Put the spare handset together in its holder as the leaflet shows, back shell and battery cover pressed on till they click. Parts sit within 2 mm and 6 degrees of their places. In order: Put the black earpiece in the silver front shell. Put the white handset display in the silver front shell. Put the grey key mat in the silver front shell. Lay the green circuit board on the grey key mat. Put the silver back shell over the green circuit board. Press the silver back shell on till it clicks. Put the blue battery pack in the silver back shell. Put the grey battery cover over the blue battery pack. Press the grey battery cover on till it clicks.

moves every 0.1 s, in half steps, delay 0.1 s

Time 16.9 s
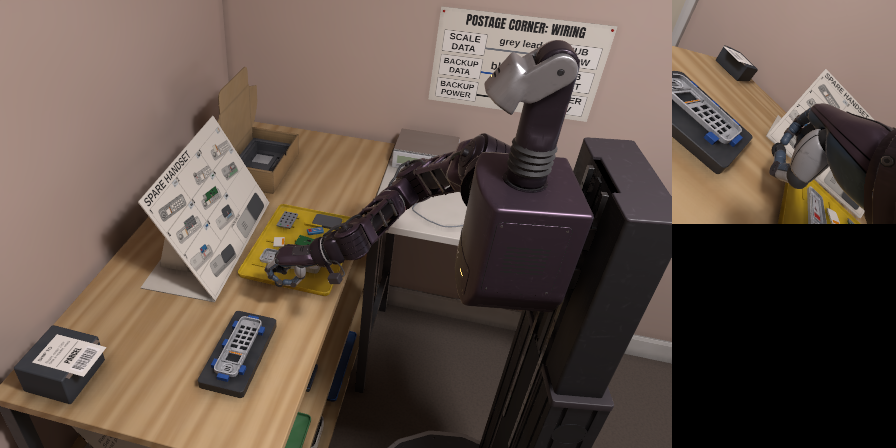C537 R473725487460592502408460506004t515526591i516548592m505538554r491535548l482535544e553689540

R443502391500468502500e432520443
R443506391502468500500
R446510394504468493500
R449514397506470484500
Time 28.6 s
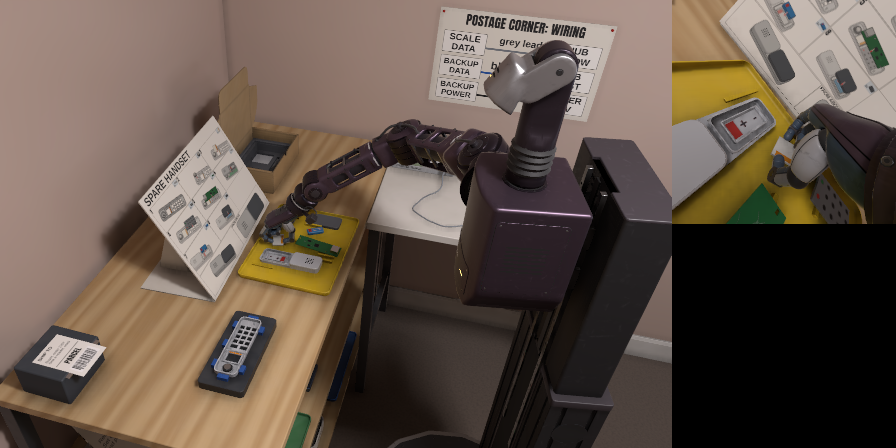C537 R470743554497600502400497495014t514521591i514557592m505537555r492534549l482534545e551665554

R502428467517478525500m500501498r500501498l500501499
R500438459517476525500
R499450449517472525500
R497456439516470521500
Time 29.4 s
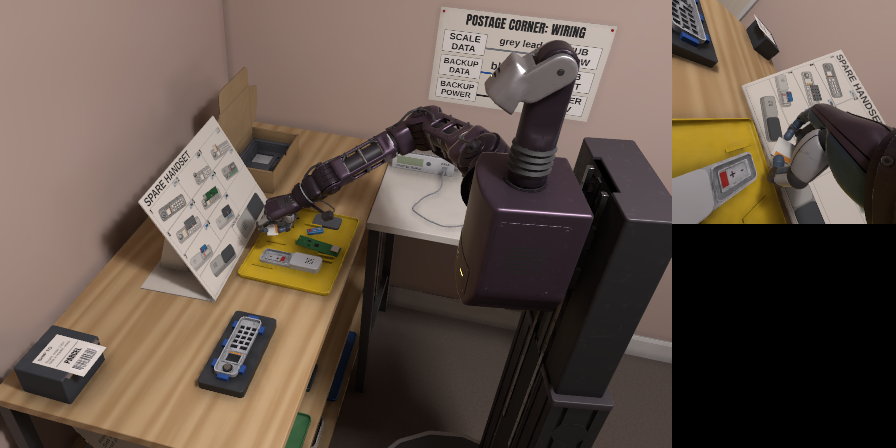C537 R467725534468594514412476458014t514521591i514557592m505538553r492535548l482534544e558661557

R483486385507462502500
R482488381504460501500e446500481
R482490381504462499500e438496476
R485490382504462499500
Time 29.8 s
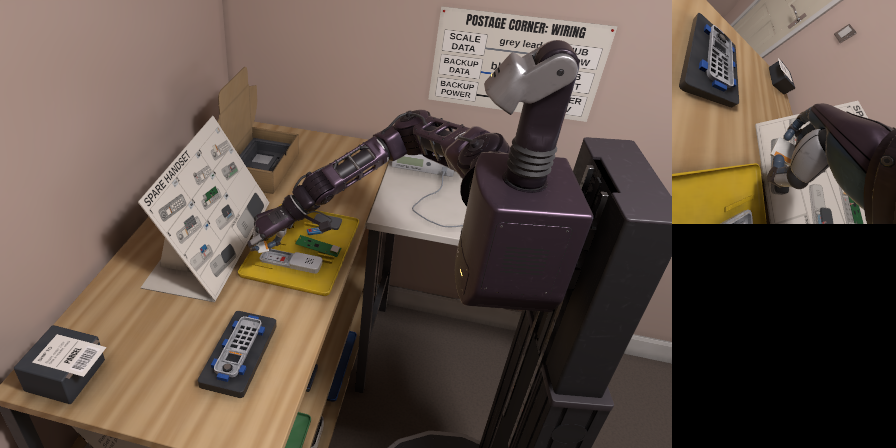C537 R464722512464593509426477436014t514521591i514556592m505538553r492536547l482535543e548662553

R487494384504462499500
R487496384504460499500
R487496384503462497500
R487500384503462495500
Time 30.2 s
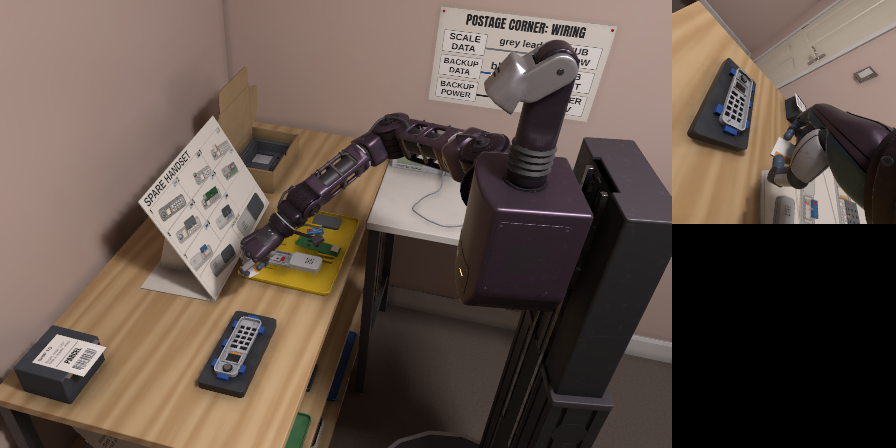C537 R460721486464593501447481417014t514521591i514556592m505538553r492536547l482535543e535662546

R489506385503464489500
R489512391506464484500
R491522401507470478500
R492532413507476471500
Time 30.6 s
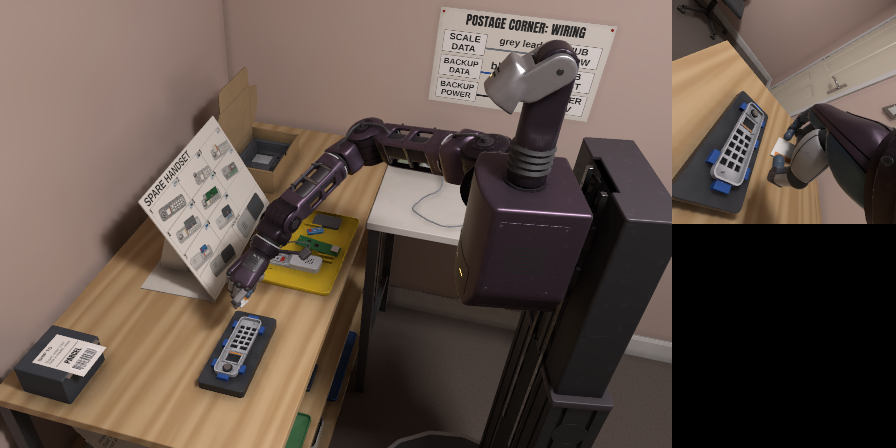C537 R458723468471596497464487407014t514521591i514556592m505538553r492536547l482535543e520660532

R494540429506482466500
R496544443506486466500
R498546461505490472500
R499546473503494481500
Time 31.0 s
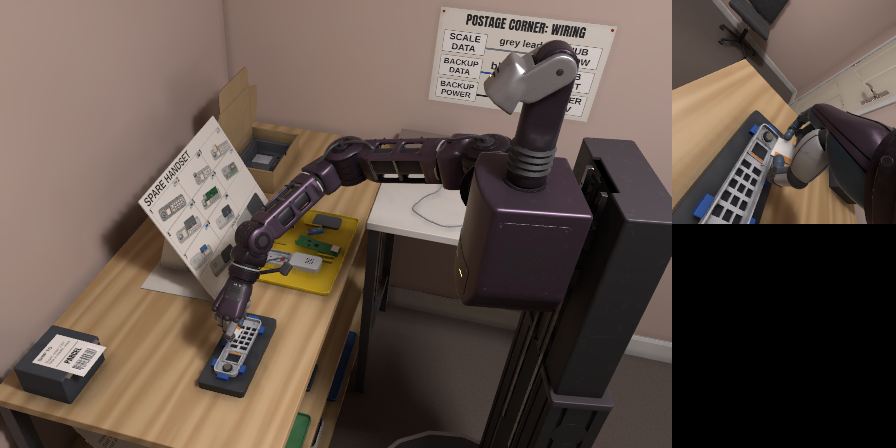C537 R457731455493600499474497403014t514521591i514556592m505538553r492536547l482535543e511666516

R503540487503498489500
R502530493
hold
hold
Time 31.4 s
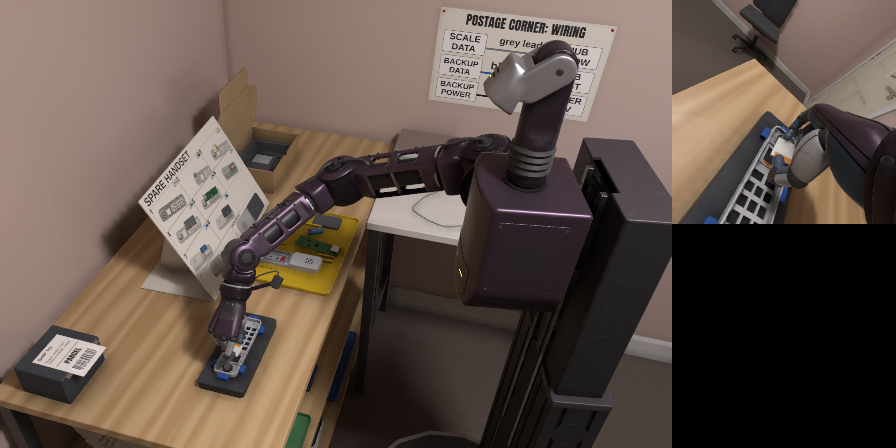C537 R457739453500600501476501403014t514521591i514556592m505538553r492536547l482535543e511670511

R501500498
hold
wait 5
R500500500499500496500
R500500500498500490500
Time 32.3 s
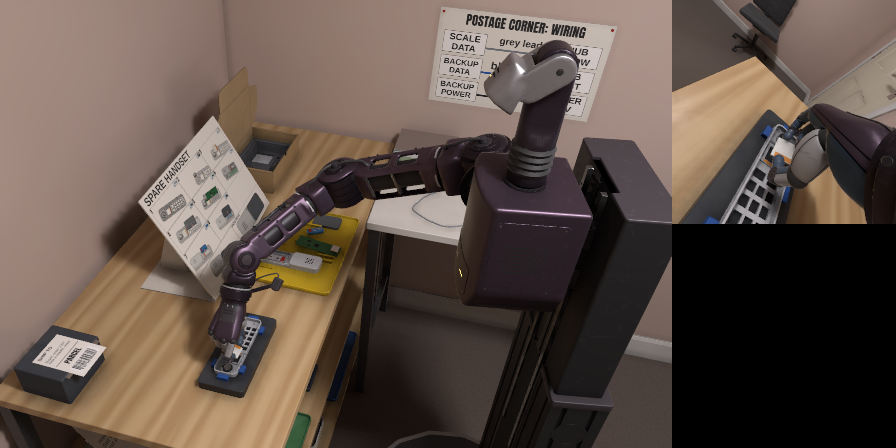C537 R457739453501600500475501403014t514521591i514556592m505538553r492536547l482535543e511670511

R498502500496498483500
R496504501495498479500
R496510499495498481500
R500514498496498484500
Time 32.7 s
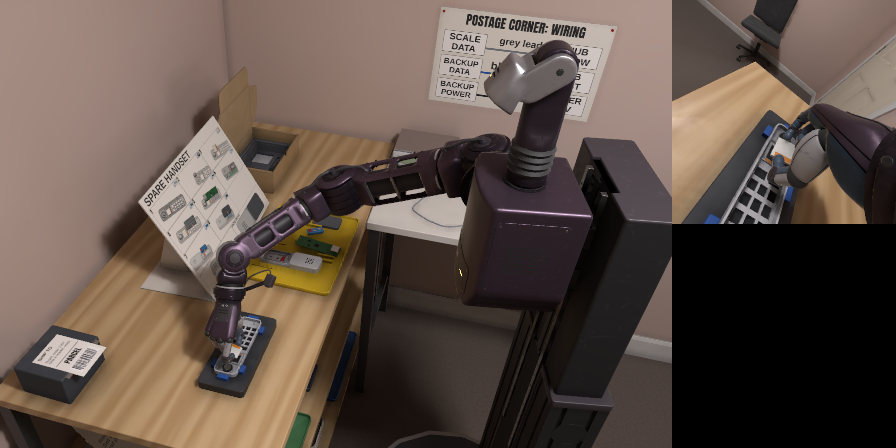C537 R457740453515599497477500403014t514521591i514556592m505538553r492536547l482535543e509673504

R503518497
R506518499
R504514499
R504510499
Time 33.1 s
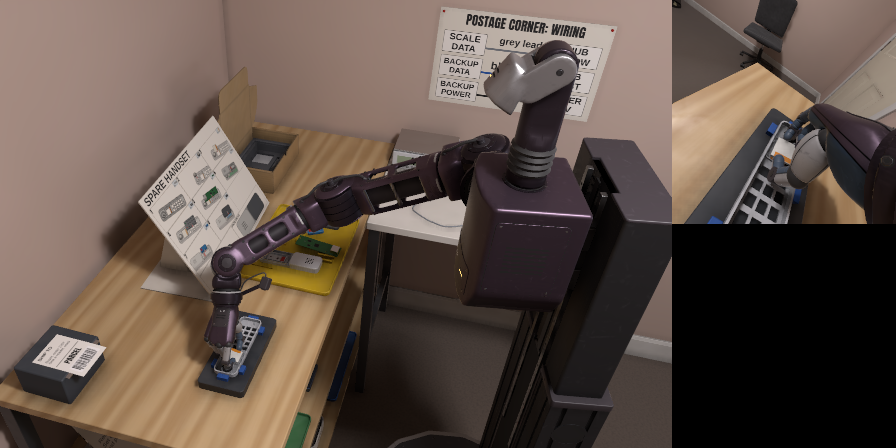C537 R458744453517598496477500403014t514521591i514556592m505538553r492536547l482535543e510675500

hold
hold
R501502498
hold
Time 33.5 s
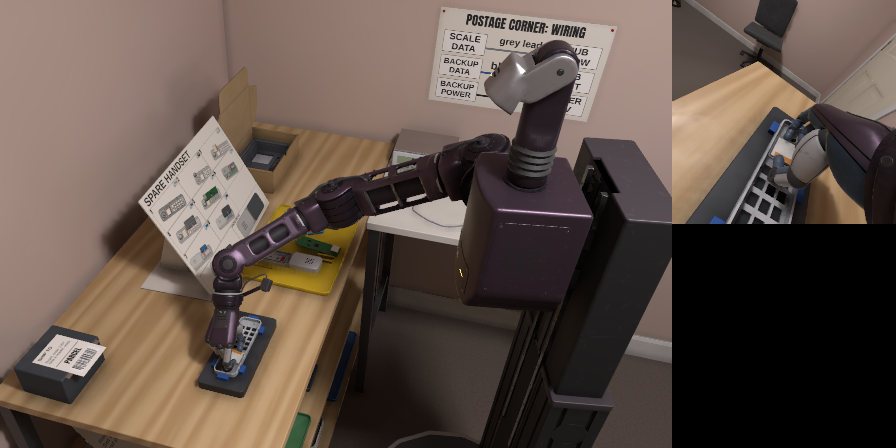C537 R458744453517598496477500403014t514521591i514556592m505538553r492536547l482535543e510675499

Rt501507496i501493498
hold
hold
R501500498
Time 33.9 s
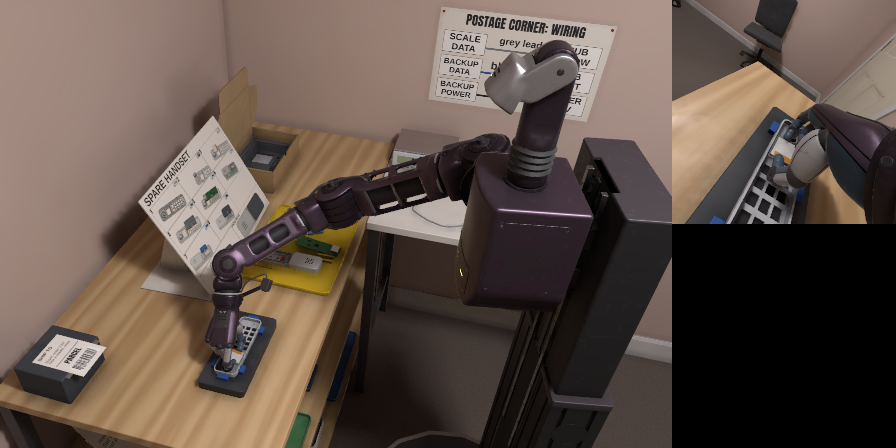C537 R458744453517599496477500403014t515521591i514557592m505538553r492536547l482535543e510675499

Rt500505498i501495498
Rt500502499i500498499
R501500498t500499500i500501500
Rt500497500i500502500
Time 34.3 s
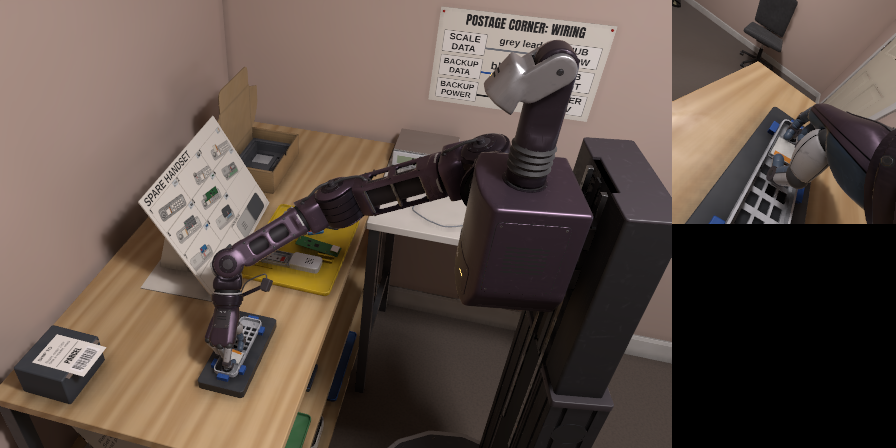C537 R458744453517598496477500403014t515521591i514557592m505538553r492536547l482535543e510675500

hold
Rt500499500
R501498498
R501494498i499502500
R501488498
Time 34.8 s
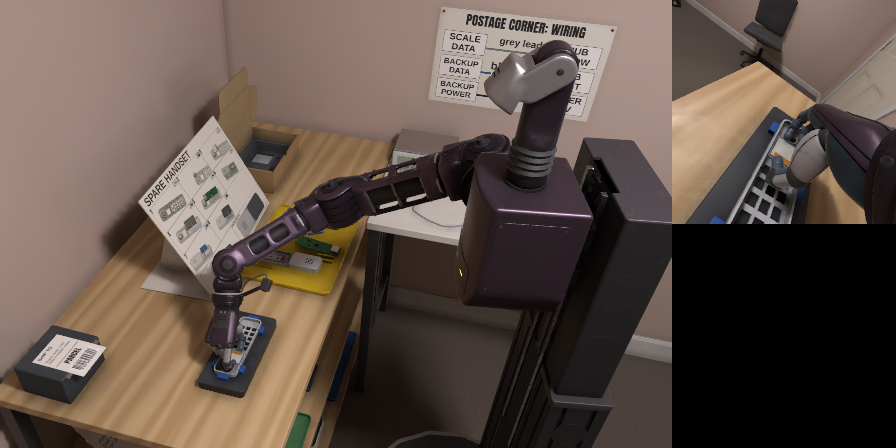C537 R458744453517598496477500403017t515519591i514558592m505538553r492536547l482535543e510675500

R502478500m500499502r500500501l500500501
R502466500t499500500m500499505r500499503l500499503e494476524
R502458500m500498506l501497504
R501456498t499501500m500499506r500499505l500499503
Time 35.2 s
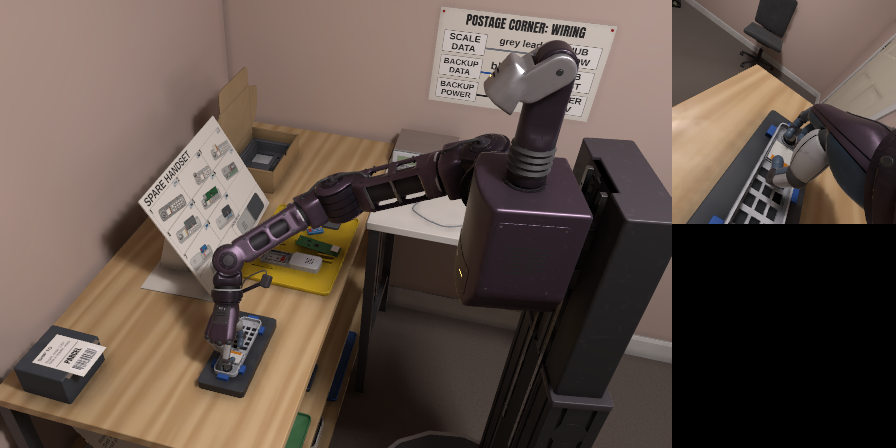C537 R458739453517599496477500403017t515519591i514559592m505537556r492535549l482535544e509671504

R501464498m500500505
R501476498r500500503l500500501
R502488500l500500502
Rr500500502
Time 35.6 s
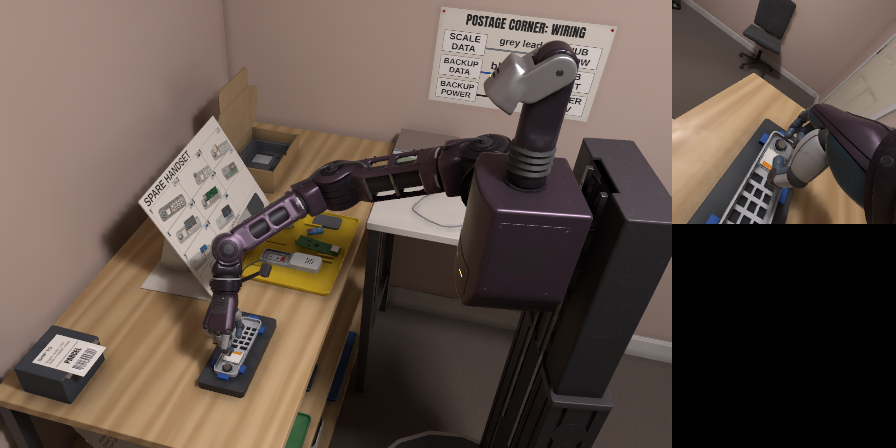C537 R458733453517599496477500403016t514520591i514560592m505536562r492535553l482534547e508668507

R501498498
Rl500500501
Rr500499501
Rl501499501
Rl501499501
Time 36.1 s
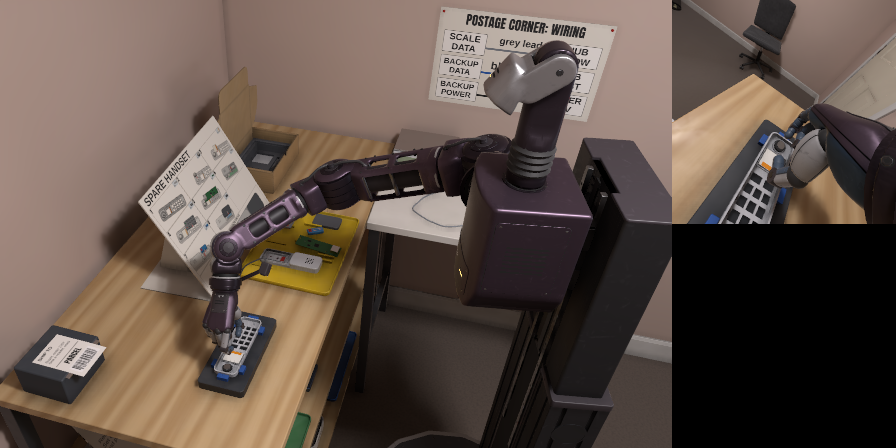C537 R458733453517598496477500403016t514520591i514560592m505536562r492534556l482533550e508668507

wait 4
Rt500499501i500501502
Rt501495507i499507508
Rt500484513i498518513
Rt501475512i499523510
Rt499477506i500519504
Rt498485499i501511499
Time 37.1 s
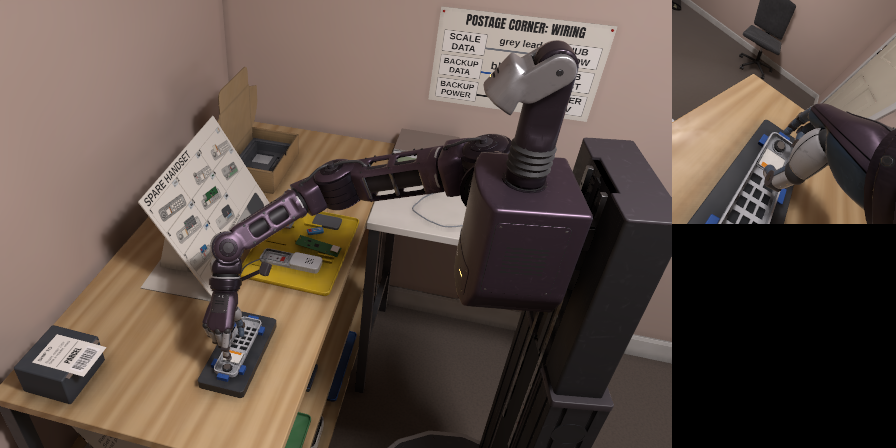C537 R458733453517598496477500403052t514496605i512585605m505536562r492534556l482533550e508668506

Rt498493498
hold
hold
hold
hold
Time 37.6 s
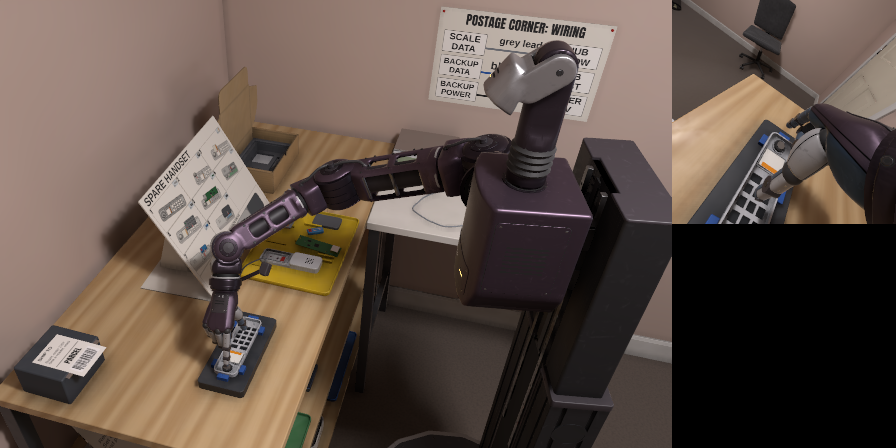C537 R458733453517598496477500403061t512489603i513589604m505536562r492534556l482533550e508668506

R504488509500500502500t500507501i500495501
R506480523502500508500
R513478552502502518500t500506501i500495501
R524484577503502526500
R534486593504500532500e556474614
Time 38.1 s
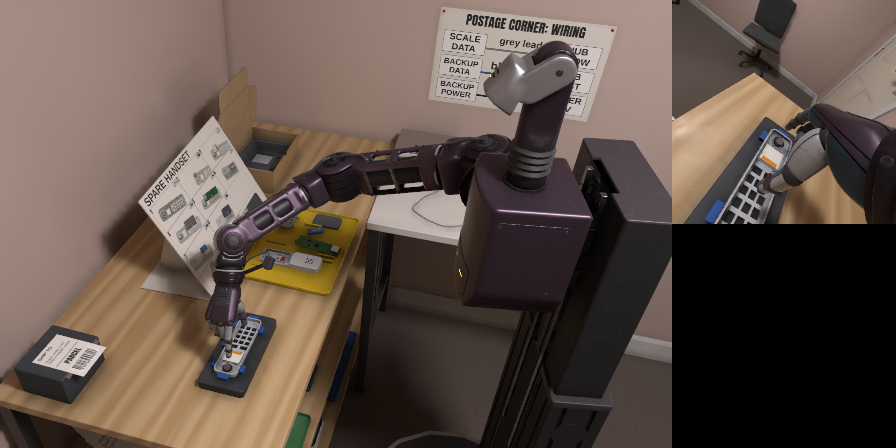C537 R459730462507600498476499403051t512496604i513583605m505536562r492534556l482533550e513666519

R543488596506500533500
R549486595506500533500
R555488593504500534500
R558486589504500534500
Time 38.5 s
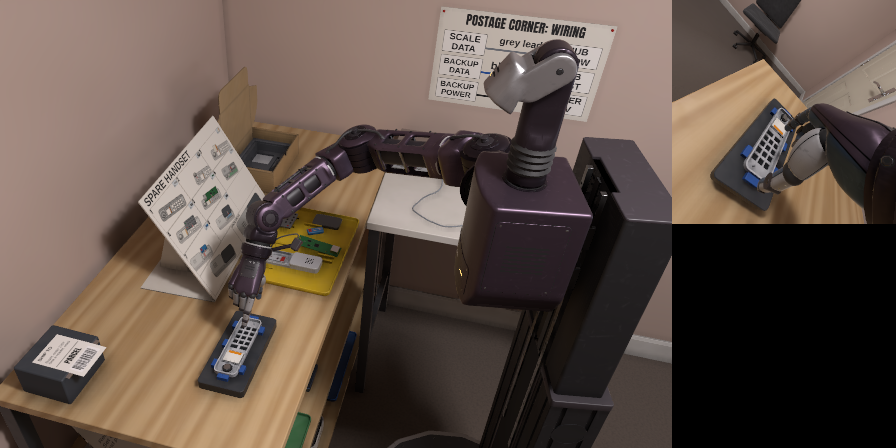C537 R466728479487599501476498403050t513497604i513583605m505536562r492534556l482533550e527661540

R559486586504500534500
R554486573505502530500
R544488559504500524500
R525492533503500514500
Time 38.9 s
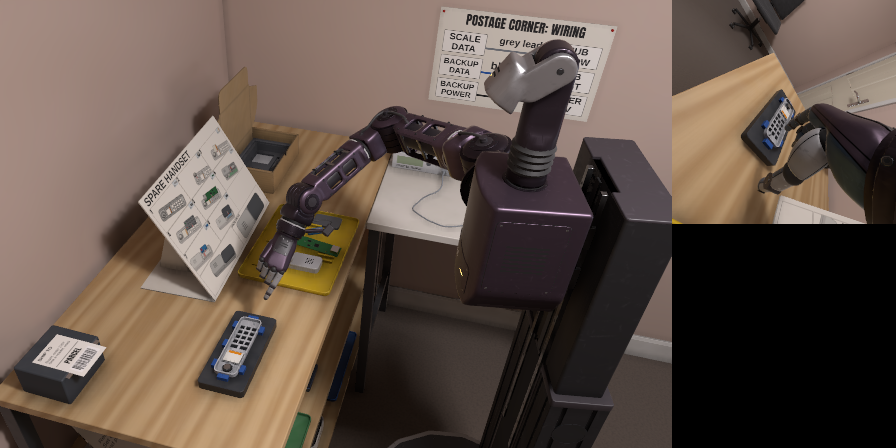C537 R476725495465594504476496403050t513497604i513583605m505536562r492534556l482533550e544657553

hold
R501500498
hold
hold
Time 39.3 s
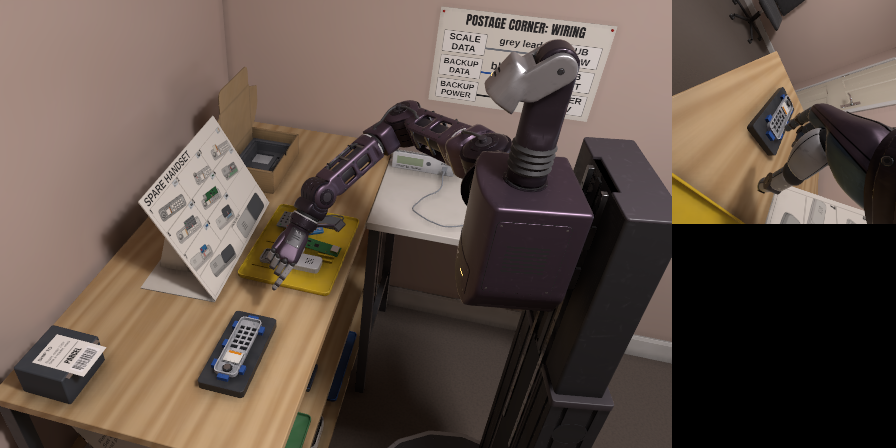C537 R478724498462592505477496403050t513497604i513583605m505536562r492534556l482533550e547657554

B500497501
B502490504
B504479509
B506468514
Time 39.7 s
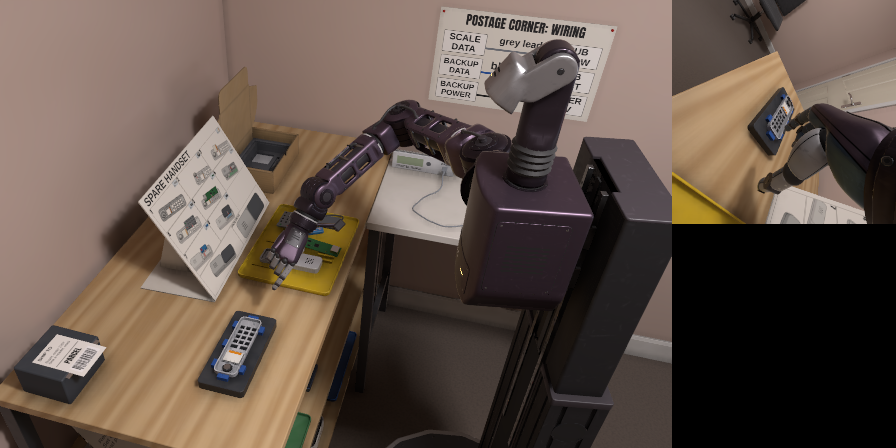C537 R477724500462592505478496403050t513497604i513583605m505536562r492534556l482533550e545657558

B508458518
B510451520
B510446522
B511444523
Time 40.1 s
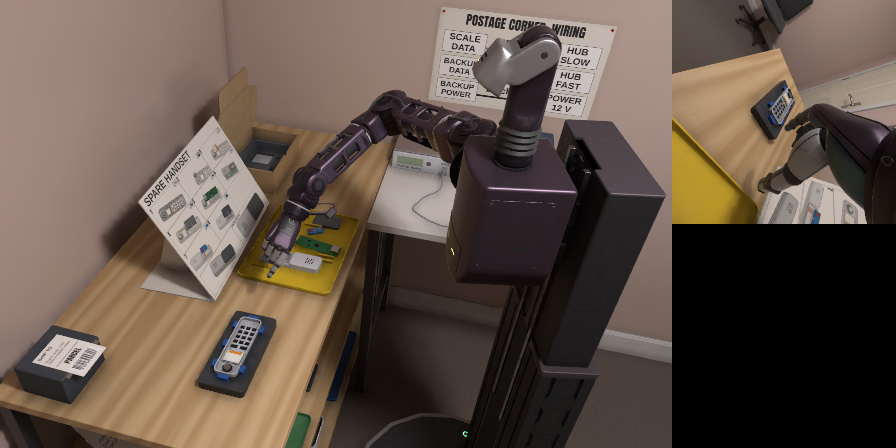C537 R472724512461592503483496402050t513497604i513583605m505536562r492534556l482533550e536657575

B511444524
B511446523
B509451521
B508458517
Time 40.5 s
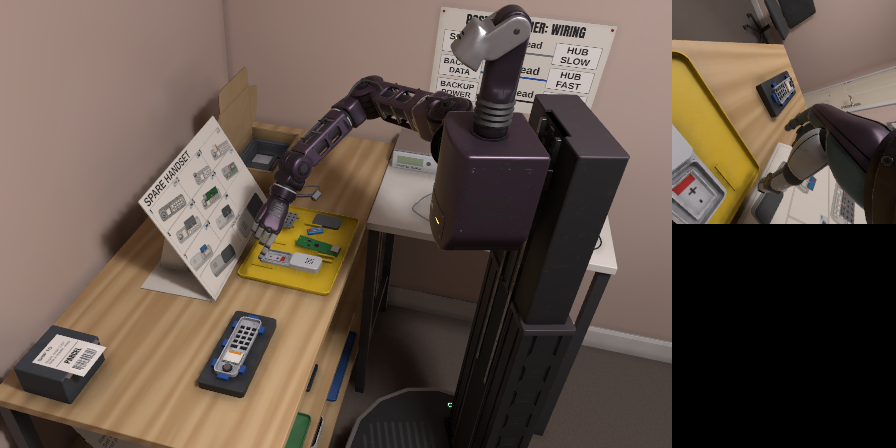C537 R463724529461592500490496401050t513497604i513583605m505536562r492534556l482533550e523657594

B506467513
B504477510
B502489505
hold
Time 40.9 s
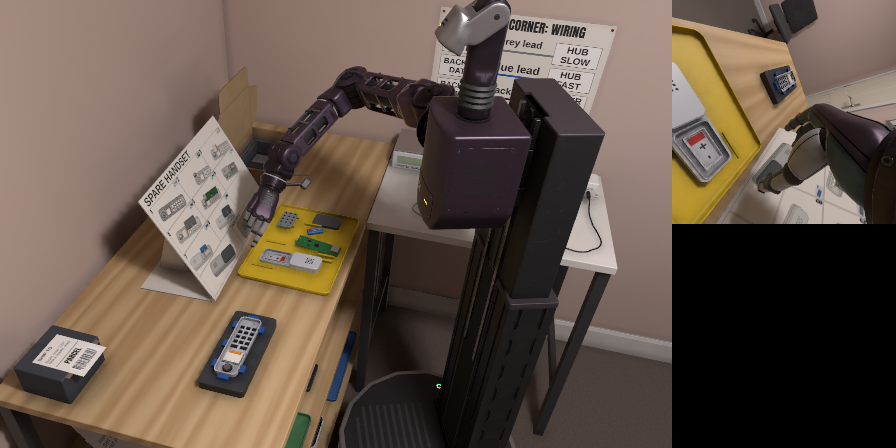C537 R459724536462592499494496400050t513497604i513583605m505536562r492534556l482533550e517657602

hold
hold
hold
hold
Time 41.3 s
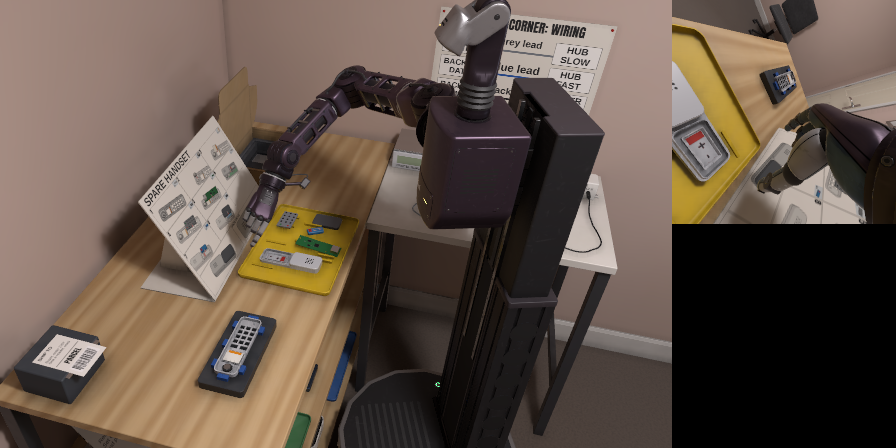C537 R459724535461592499493496400050t513497604i513583605m505536562r492534556l482533550e518657602

hold
hold
R511498528502504501500
R520496563504508501500
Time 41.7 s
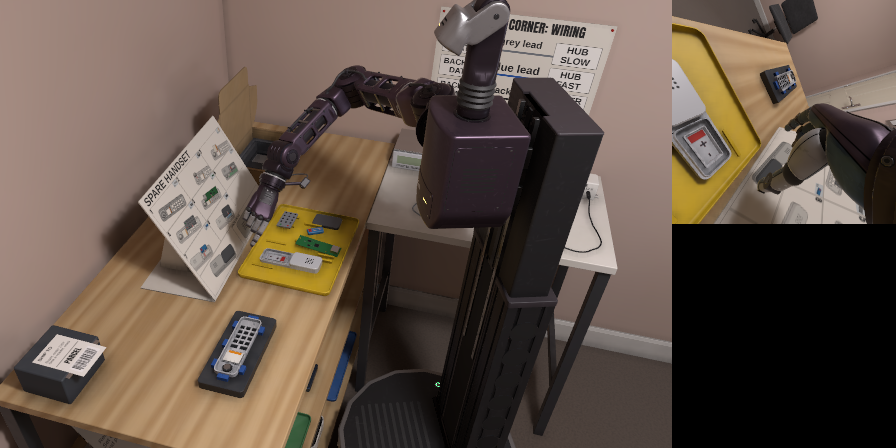C537 R460724537461592499493496400050t513497604i513583605m505536562r492534556l482533550e519656603

R529498590504512499500
R533500597505514497500
R536502600507514496500
R535502598507514494500
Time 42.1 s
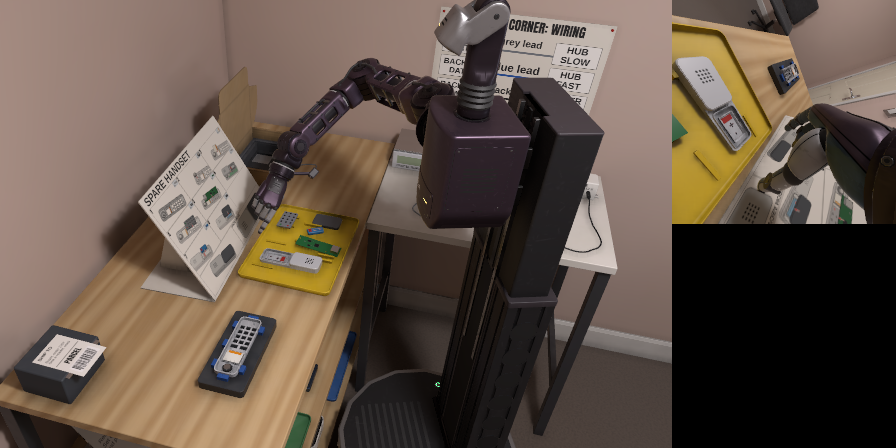C537 R465724553462593505485499401050t513497604i513583605m505536562r492534556l482533550e531652610

R535508596503514487500
R533514589499512480500
R526520570495508472500
R517524549492506469500
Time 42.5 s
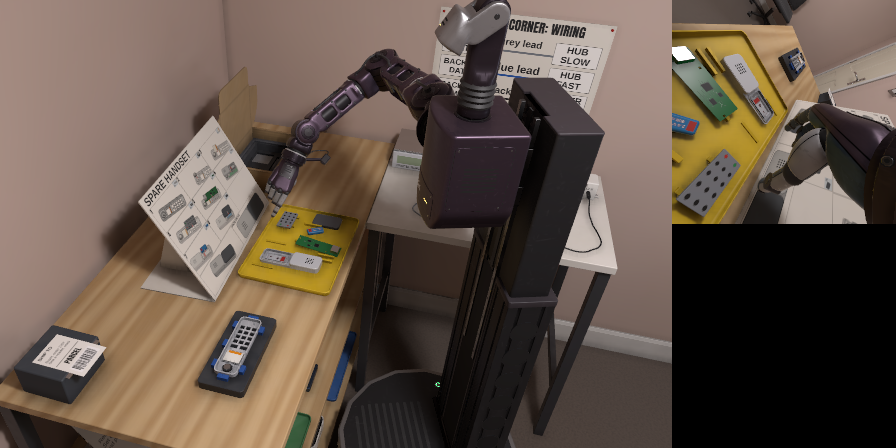C537 R472727573474596508477502403050t513497604i513583605m505536562r492534556l482533550e539649613

R510526532490504468500
R505526521488504470500
R503526514490502476500
R502524508493502481500
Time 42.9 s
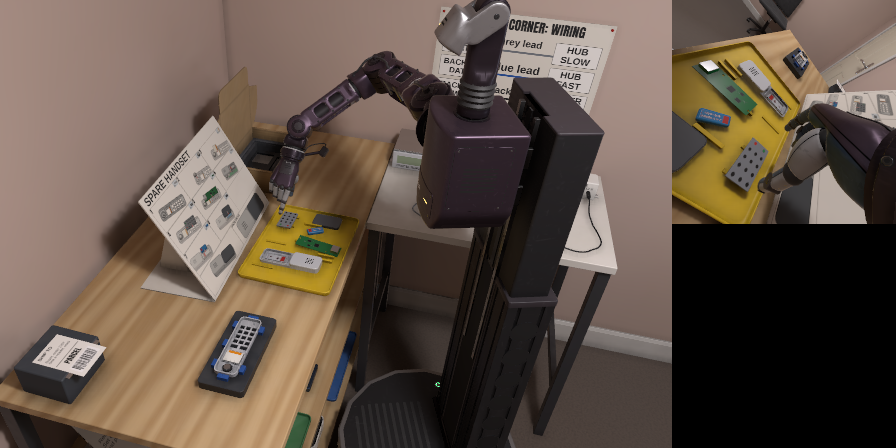C537 R475732578494600501475500403050t513497604i513583605m505536562r492534556l482533550e535652611

R501522504
R502520501499500494500
R502512500
hold
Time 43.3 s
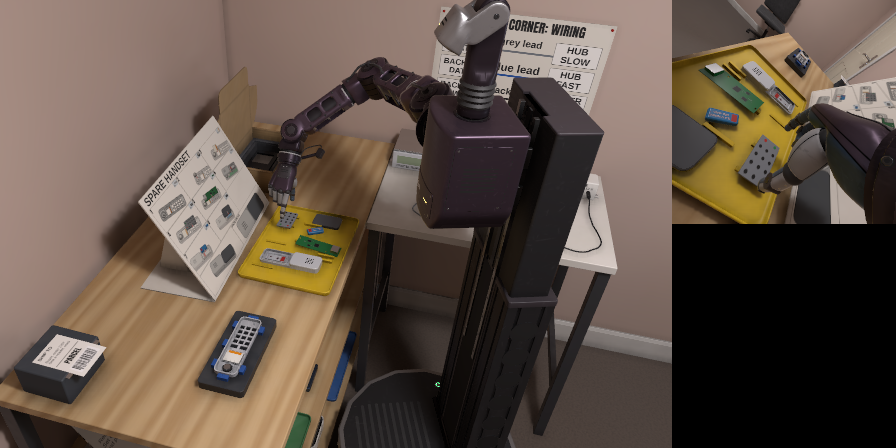C537 R475736579499600499474499403050t513497604i513583605m505536562r492534556l482533550e532655610

hold
hold
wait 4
R502520500502502500500
R500540502504502501500
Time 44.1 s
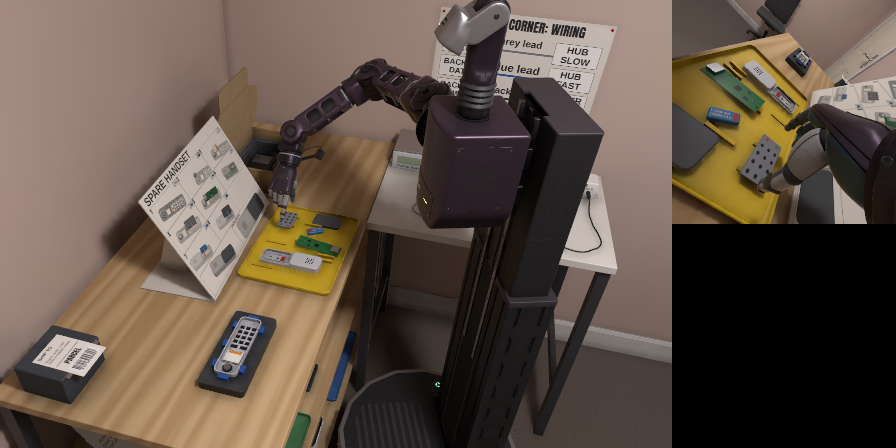C537 R475738579500600500474500404050t513497604i513583605m505536562r492534556l482533550e532655610

R500544502e485520489
R500534500e487514491
R501522498500500500500e488510493
R501516498
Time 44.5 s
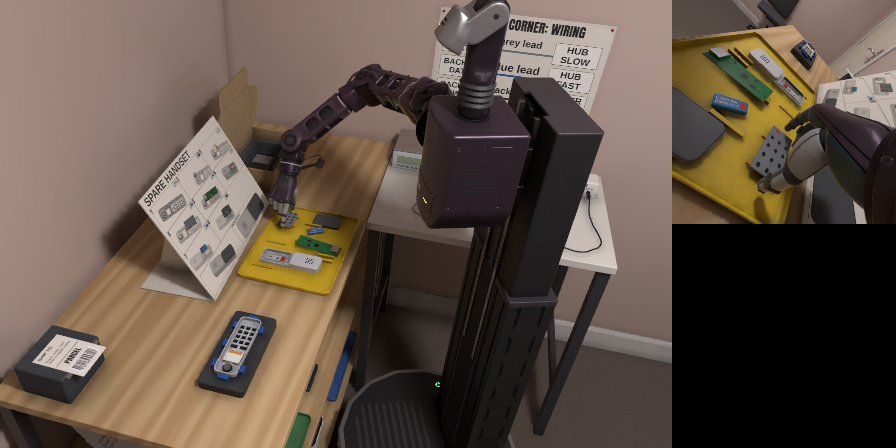C537 R475745580499600501474501404050t513497604i513583605m505536562r492534556l482533550e529658608

hold
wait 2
Rt500506500i500495500
hold
Rt500505500i500495500
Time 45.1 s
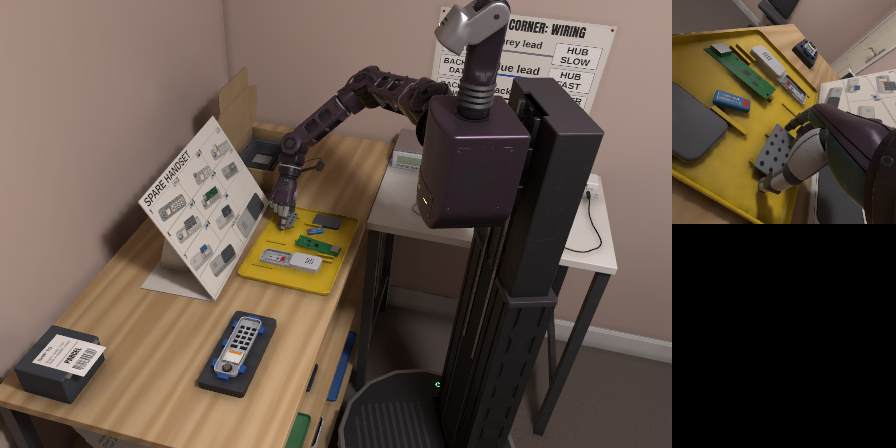C537 R475746580499600501474501404046t513499604i513580605m505536562r492534556l482533550e529659608

Ri500498500
Rt500507501i500493501m500500499r500500499l500500499
Rt500510501i500490501m500500497r500500497l500500498
Rl501500498
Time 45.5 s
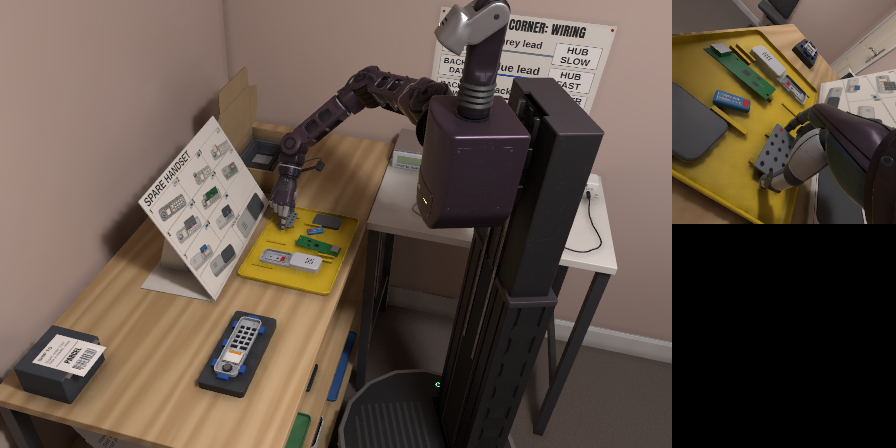C537 R475746580499600501474501404044t512501605i513579605m505537561r492533554l482533549e529659608

Rt500510501i500490501m500500497l501500498
Rt501510500m500500497r500500498l501500498
Rr500500498l500500498
Rm500500497r500500498l500500498
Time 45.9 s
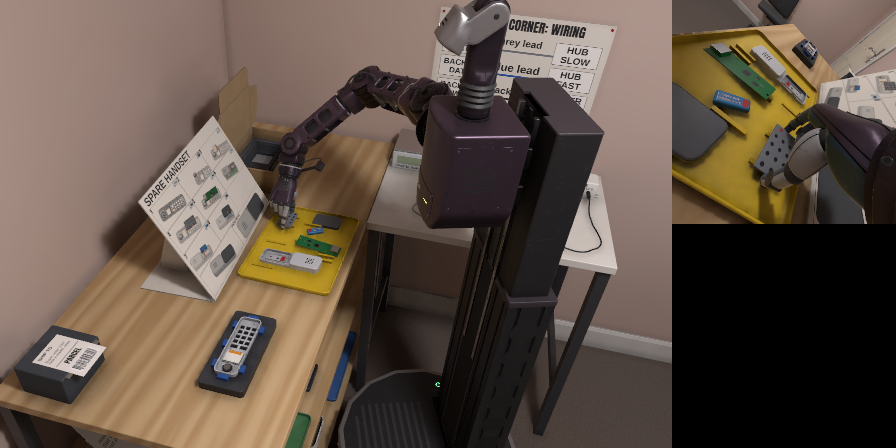C537 R475746580499600501474501404043t513502605i512579605m505537557r492533552l483533546e529659608

R501496498
R501480496t500510501i501489501m500500498r500500498l500500498
R499458490501498504500
R496438468503494514500m500501498r500501498l500501499
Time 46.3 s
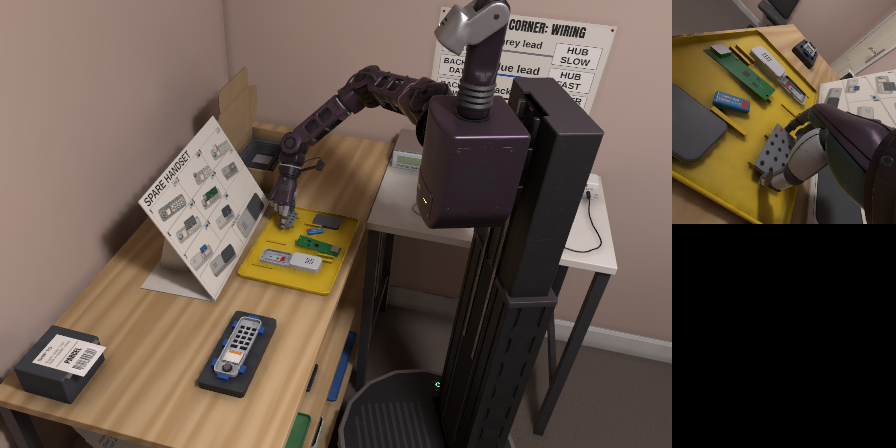C537 R475742579499600501474501403044t513501605i513578606m505537555r492533550l482533544e530657609

R491426440504488524500
R487428417506486532500
R486436404506484533500
R486448394504486532500r499501499l500501499
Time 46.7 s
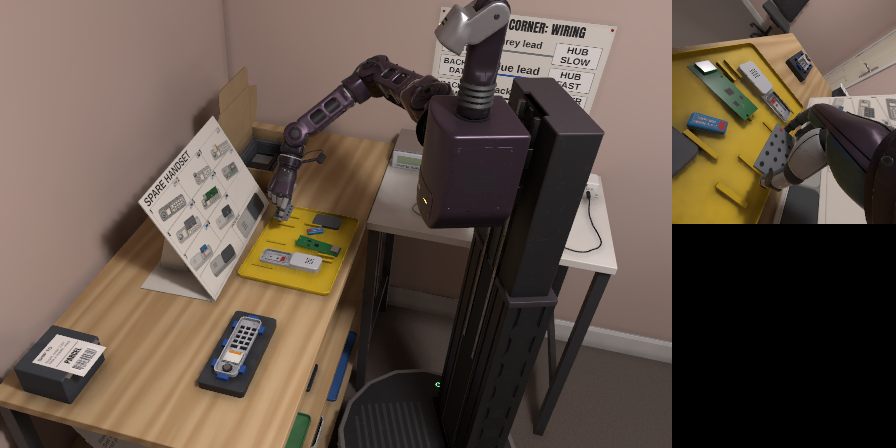C537 R472729566480598504482501402044t512501605i513578606m505538553r492534549l482534544e533651611

R484456388501488529500
R485466384497490521500e458504482
R487474382496492516500
R486484380492494508500
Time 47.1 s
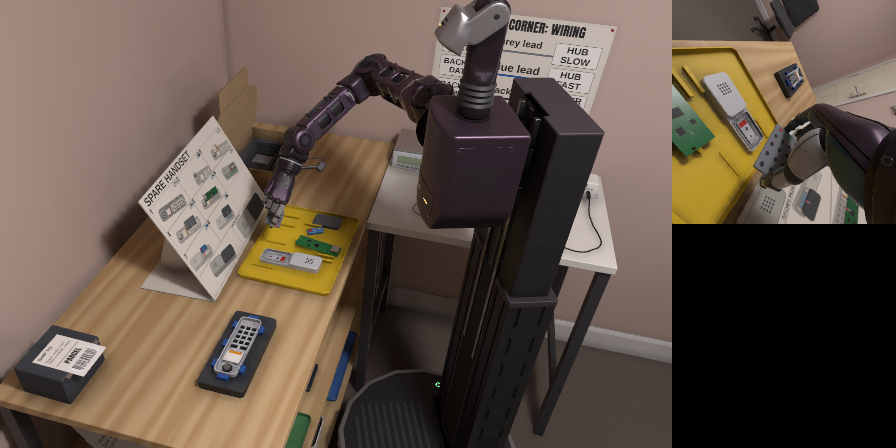C537 R469722547466594502489498401044t512501605i513578606m505538553r491535548l482535543e526652608

R488492379489496505500r500501499
R490498379488496501500
R494502380487498499500
R494506378489500497500
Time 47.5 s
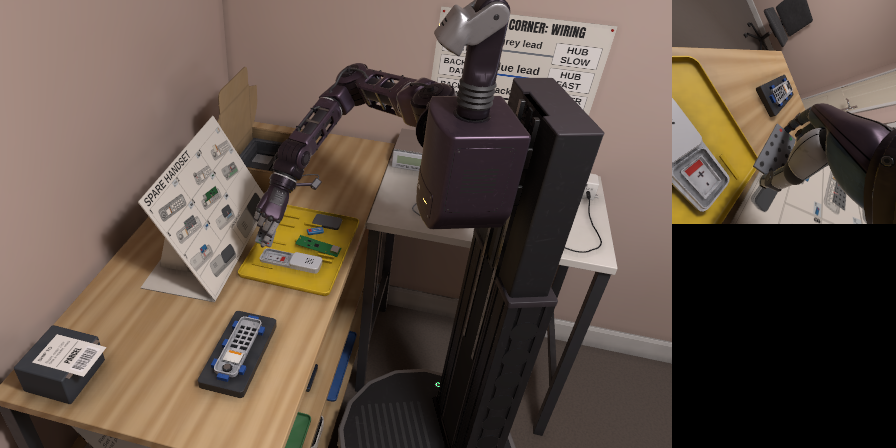C537 R466721523463593495492491401044t512501605i513578606m505538553r491536547l482535543e514659599

R492510378490502492500
R490514379494504485500
R488518379499506480500
R484522380504510474500
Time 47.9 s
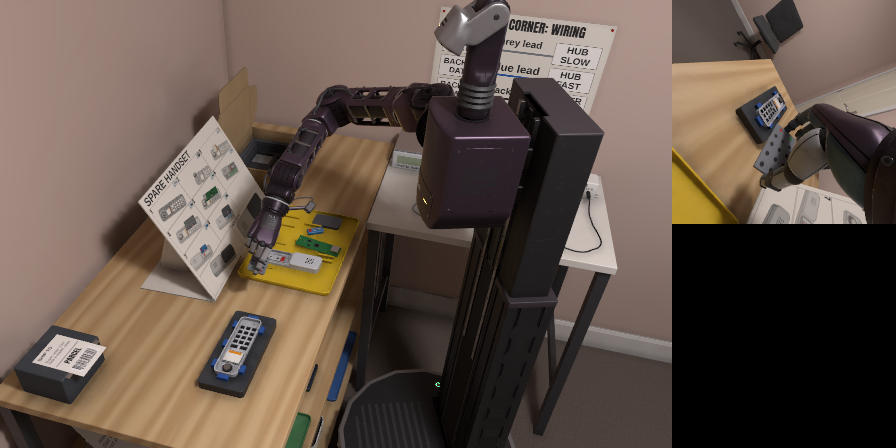C537 R464724497472596491489487401044t512501605i513578606m505538553r491536547l482535543e502668583

R482524381507512471500
R481528383509514471500
R483532391511514470500e457510373
R485536417511512477500
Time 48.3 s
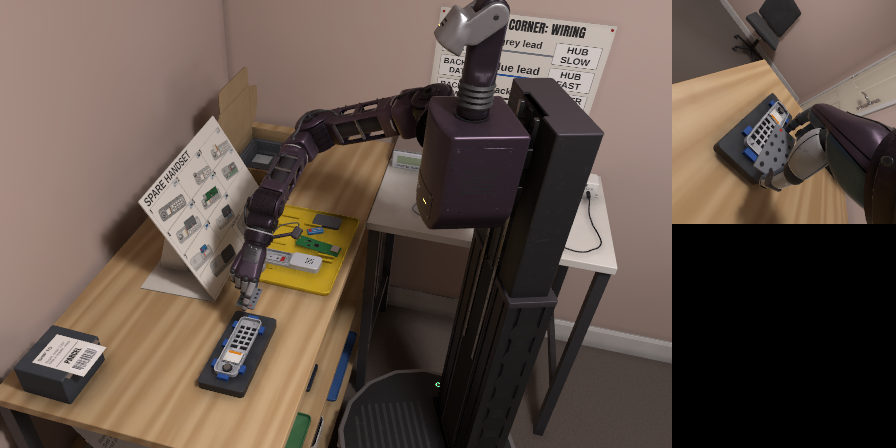C537 R461729478489599496480494402044t512501605i513578606m505538553r491536547l482535543e492672559

R490536445506508484500
R495532472
R499526488501502498500
hold
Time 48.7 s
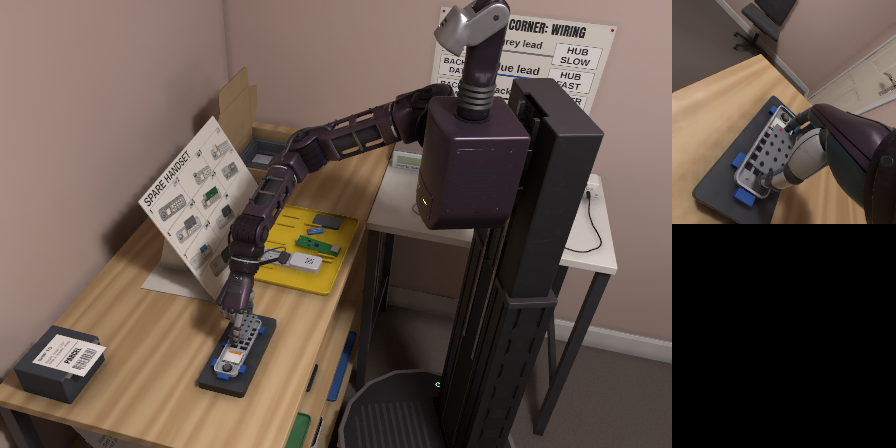C537 R459735468499600501475500403044t512501605i513578606m505538553r491536547l482535543e491675548

R502506500
hold
hold
hold
hold
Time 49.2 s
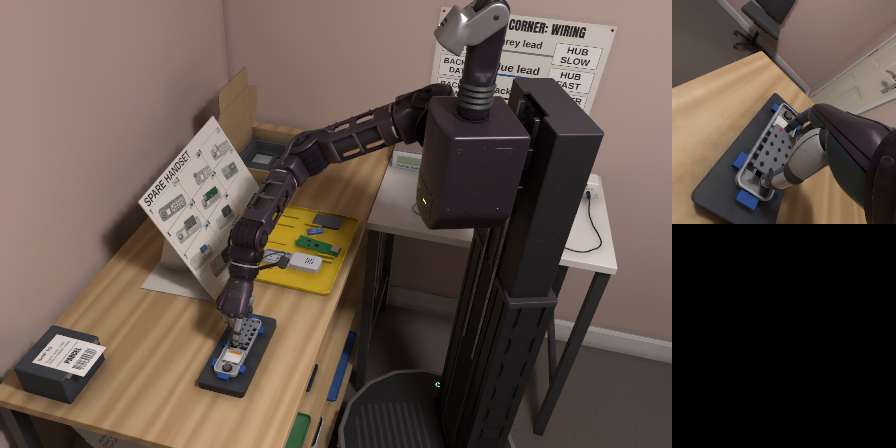C537 R459737468499600501475501403044t512501605i513578606m505538553r491536547l482535543e491675548

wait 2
R504508499499500502500
R503516497
R504520499499498502500
R501516498
R501512498
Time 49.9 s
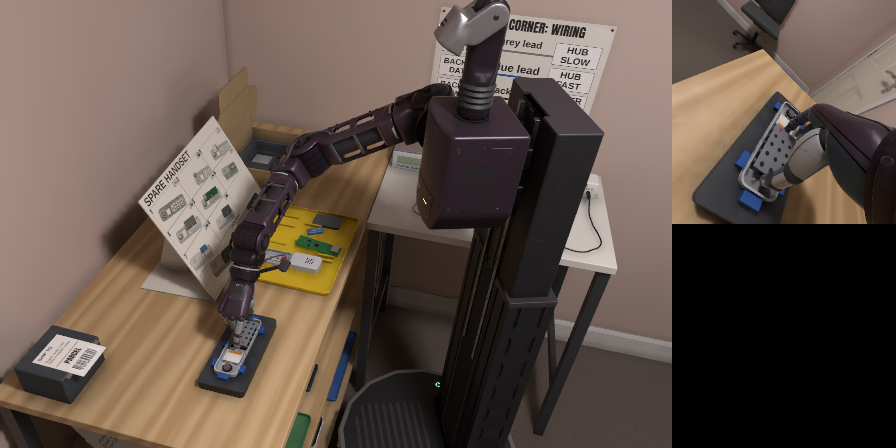C537 R459740468498600500475500403044t512501605i513578606m505538553r491536547l482535543e492677548

R501508498
hold
R502502500
hold
